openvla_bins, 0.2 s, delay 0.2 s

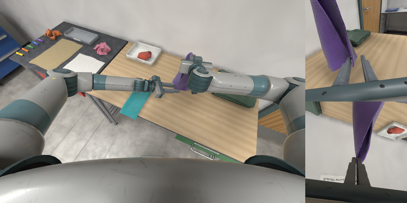R 206 -230 644, 16 -60 78, -98 -15 9, 4. L 155 -82 796, 91 3 41, 19 85 -49, 30. Base. Head 0 60. Camera 1609, 0 -50 -87

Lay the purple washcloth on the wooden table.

128 128 128 128 128 128 11 128 128 128 128 128 128 42 128 128 128 128 128
